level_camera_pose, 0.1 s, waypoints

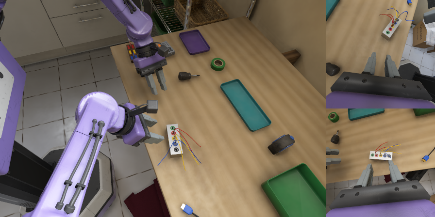R -10 535 260, 56 80 21, 36 -1 -93, 45. L 0 576 443, 30 80 -51, -84 -3 -54, 28. Camera 676, 2 85 53, 100 -3 0
R498634315556580521536499407045 L500644361530580449416497446028

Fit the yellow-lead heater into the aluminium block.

done
